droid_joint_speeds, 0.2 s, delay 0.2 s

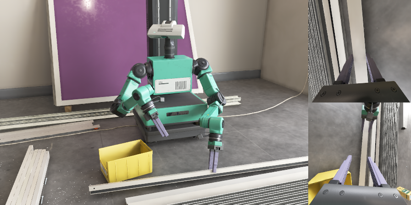R joints 17 34 -11 125 55 -93 123, 487 -163 208, 37 42 -83, 91 -1 41, 50. L joints 41 13 -53 70 34 -61 128, 601 48 40, 39 -25 -88, -91 1 -41, 38. Torso joints 20. Camera 1699 -517 791, -92 23 -31, 25 97 -2

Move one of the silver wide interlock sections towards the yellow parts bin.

[0.00, 0.00, 0.00, -0.01, 0.00, 0.00, 0.00, 0.37, 0.00, -0.02, 0.00, -0.04, 0.00, 0.02, -0.01, 0.35, 0.001]
